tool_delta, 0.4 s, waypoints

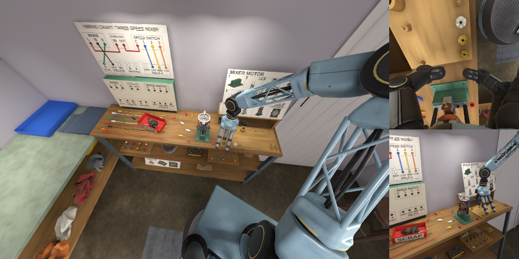R 205 724 486, 0 100 -1, -34 -1 -94, 31, tips 0 -28 158, 30 125 157, 0 26 160, -30 119 162. Camera 807, 0 81 58, 100 0 0

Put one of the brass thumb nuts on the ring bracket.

R509529542500500500501t500500499i500500500m500500500r500502498
